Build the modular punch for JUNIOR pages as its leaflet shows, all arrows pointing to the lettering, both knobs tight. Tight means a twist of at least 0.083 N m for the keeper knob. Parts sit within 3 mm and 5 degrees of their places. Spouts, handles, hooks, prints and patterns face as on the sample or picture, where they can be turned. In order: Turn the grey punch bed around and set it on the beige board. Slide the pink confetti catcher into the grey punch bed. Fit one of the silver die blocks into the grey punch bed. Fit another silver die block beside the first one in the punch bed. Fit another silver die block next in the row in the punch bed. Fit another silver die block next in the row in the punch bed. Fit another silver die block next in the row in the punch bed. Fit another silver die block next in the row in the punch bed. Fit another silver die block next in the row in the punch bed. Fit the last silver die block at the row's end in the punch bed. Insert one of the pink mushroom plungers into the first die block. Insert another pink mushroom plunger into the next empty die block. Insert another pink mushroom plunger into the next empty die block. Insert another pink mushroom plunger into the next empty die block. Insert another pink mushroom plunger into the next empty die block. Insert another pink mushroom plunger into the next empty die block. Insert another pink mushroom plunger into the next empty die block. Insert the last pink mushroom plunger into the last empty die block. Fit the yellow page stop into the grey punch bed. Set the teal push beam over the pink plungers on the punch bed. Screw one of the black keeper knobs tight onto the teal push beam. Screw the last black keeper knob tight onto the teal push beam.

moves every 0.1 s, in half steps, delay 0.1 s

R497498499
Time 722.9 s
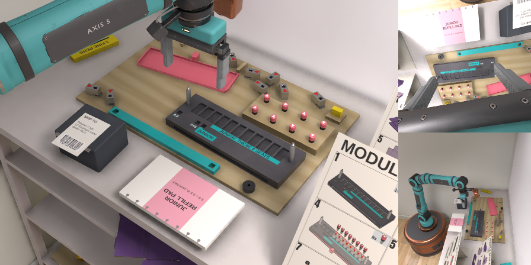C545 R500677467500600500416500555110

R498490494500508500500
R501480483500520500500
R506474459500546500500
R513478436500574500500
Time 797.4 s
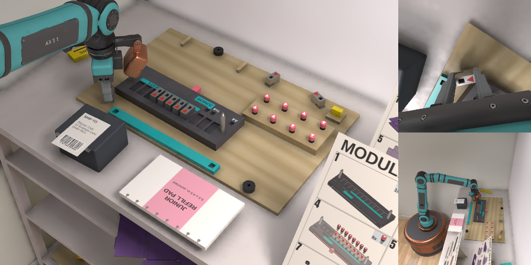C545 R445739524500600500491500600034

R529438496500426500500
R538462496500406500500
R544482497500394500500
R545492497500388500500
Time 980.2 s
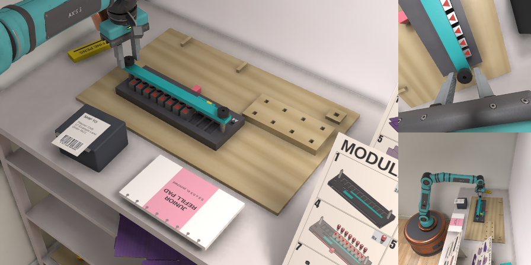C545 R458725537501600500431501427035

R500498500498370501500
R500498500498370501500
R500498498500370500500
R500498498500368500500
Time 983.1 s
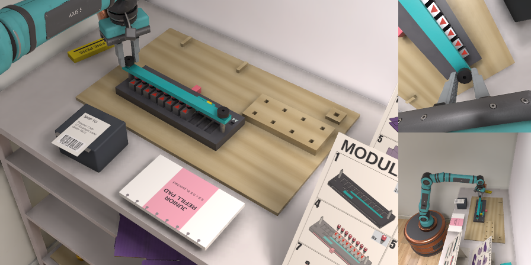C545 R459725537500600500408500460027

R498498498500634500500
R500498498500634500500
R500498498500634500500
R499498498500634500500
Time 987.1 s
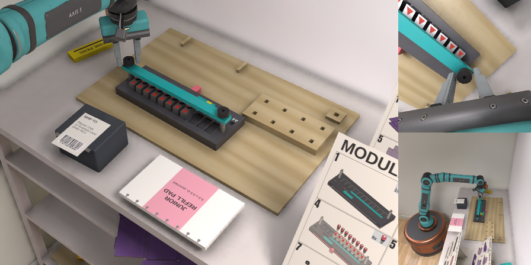C545 R458725537500600500407500464035

R501498498500366500500
R498498499500366500500
R499498498500366500500
R499498498500366500500
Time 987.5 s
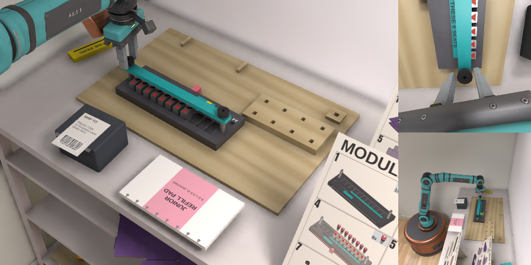C545 R458725537501600500464500407035

R499498498500366500500
R500496498498366500500
R500496498498374500500
R499498497500414500500
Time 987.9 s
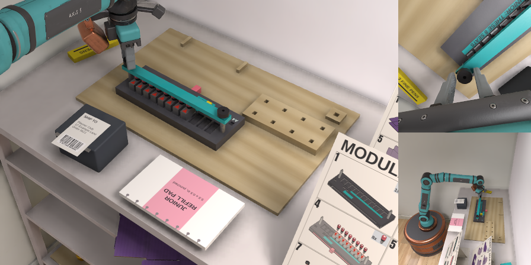C545 R458725537500600500545500411035

R498498499500458500500
R498498499500488500500
R499498499500498500497
R500498497
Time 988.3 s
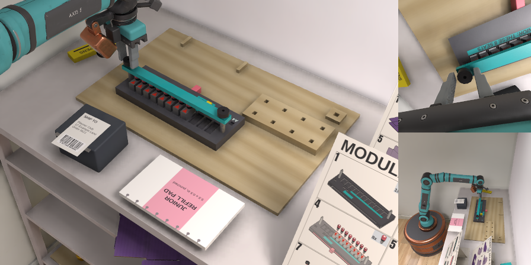C545 R458725537500600500568500427035

R500496497500500500497
hold
R500498500500500500497
hold
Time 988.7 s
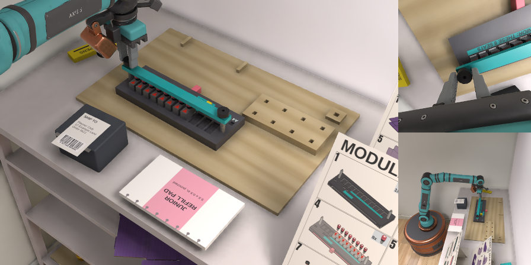C545 R458725537500600500568500427028

R499498499500500500497
hold
R499498499500508500500
R499498499500548500500
R499498499500592500500
R498498499500622500500
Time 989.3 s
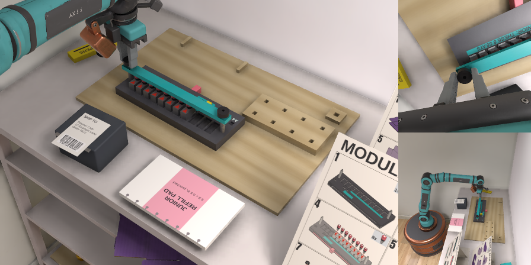C545 R458725537500600500562500421027

R499498497500632500500
R501498498500634500500
R500498498500634500500
R500498498500634500500
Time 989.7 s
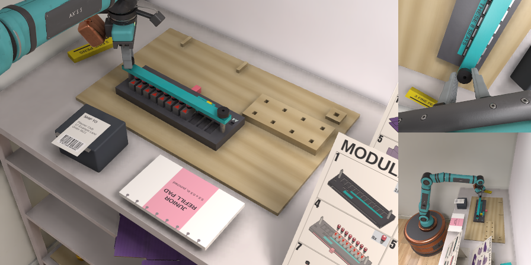C545 R458725537500600500499500400027

R499498498500634500500
R499498498500634500500
R499498499500634500500
R498498499500634500500
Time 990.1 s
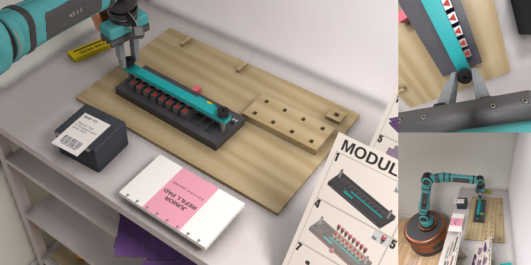C545 R458725537500600500419500442027

R499498497500634500500
R498498498500634500500
R500498498500634500500
R500498498500634500500
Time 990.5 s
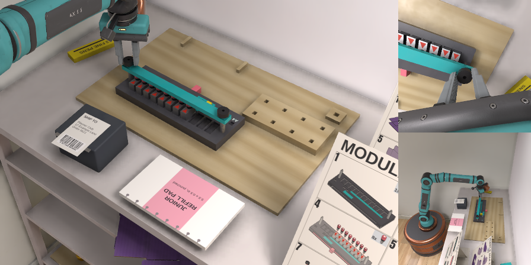C545 R459725537500600500401500511027

R499498498500634500500
R499498498500634500500
R499498499500634500500
R498498499500634500500
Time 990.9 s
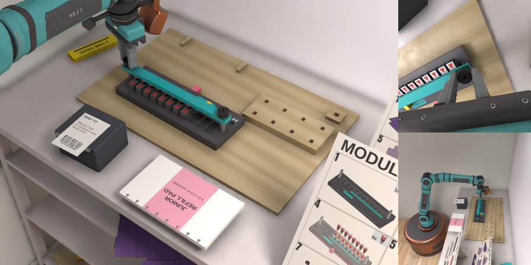C545 R459725537500600500441500581027

R499498497500634500500
R498498498500634500500
R500498498500634500500
R499498498500634500500
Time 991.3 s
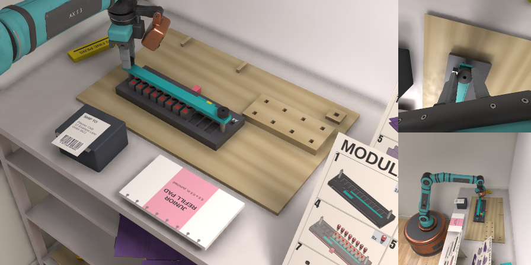C545 R459725537500600500531500595027

R499498498500634500500
R499498499500634500500
R498498499500626500500
R498498499500588500500
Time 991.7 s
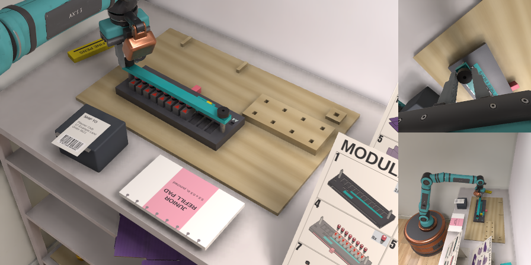C545 R459725537500600500591500541027

hold
hold
hold
hold
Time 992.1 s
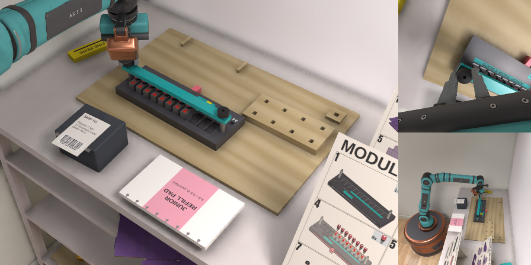C545 R458725537500600500600500504027

R500498498500494500508
R500498498500482500500
R500498498500450500500
R498496498500416500500
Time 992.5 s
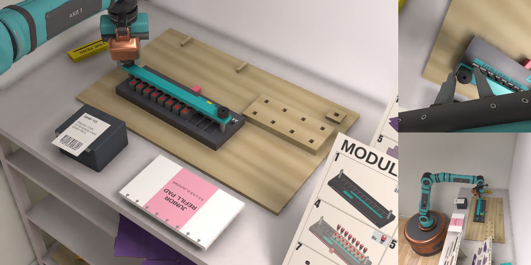C545 R458725537500600500599500511035

R498496498500386500500
R499496497500372500500
R501498498502368501500
R500498500502366501500
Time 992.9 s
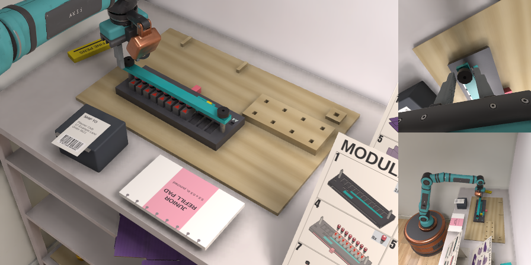C545 R458725537500600500570500572035

R499498498500366500500
R499498498500366500500
R500496498502366500500
R500496498502366500500
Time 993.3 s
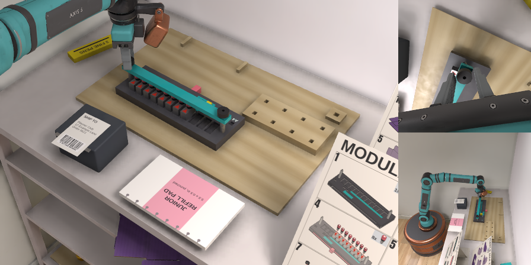C545 R458725537500600499494501600035

R498496498502366500500
R499498497500366500500
R499498497500366500500
R500498497500366500500
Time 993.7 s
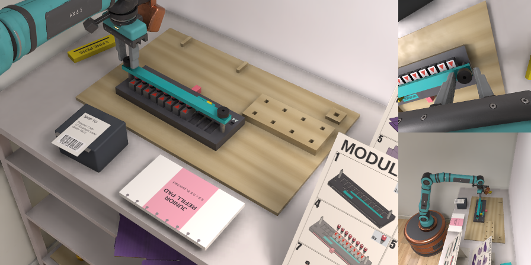C545 R458725537500600500422500563035

R499498498500366500500
R499498498500366500500
R500498498500366500500
R500498498500366500500
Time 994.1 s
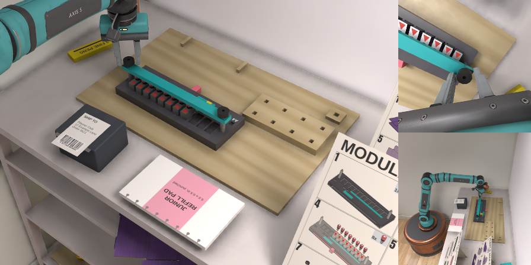C545 R458725537500600499401500484035

R501496498502366501500
R498498499500366500500
R498496499499366502500
R499498498498366501500
